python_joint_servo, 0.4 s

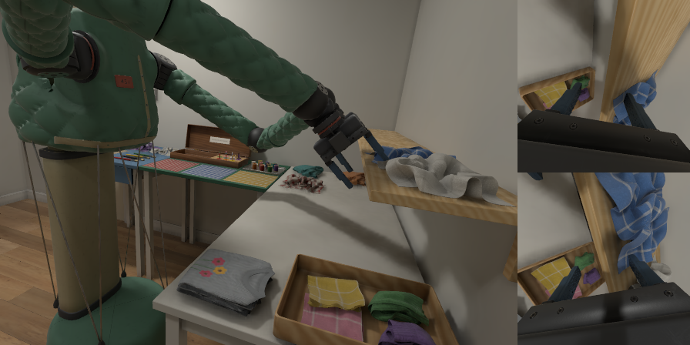R joints 103 40 -116 96 -128 46 -12, 980 -193 1077, 71 8 -70, 70 -2 71, 87. L joints 58 16 -50 90 -149 75 130, 975 -52 1081, 68 -26 -69, 69 -10 72, 77. Torso joints 753. Base. Camera 931 -849 1213, -29 92 -25, 94 32 8
right.servo_j([1.798, 0.691, -2.028, 1.672, -2.232, 0.810, -0.217])
right.gripper.move(0.087)
left.servo_j([1.007, 0.277, -0.878, 1.564, -2.609, 1.301, 2.266])
left.gripper.move(0.077)
torso.move(0.753)
base.move(0.000, 0.000, 0.000)

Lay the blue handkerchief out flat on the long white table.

right.servo_j([1.799, 0.708, -2.024, 1.716, -2.243, 0.833, -0.199])
right.gripper.move(0.086)
left.servo_j([0.993, 0.298, -0.873, 1.601, -2.602, 1.319, 2.272])
left.gripper.move(0.076)
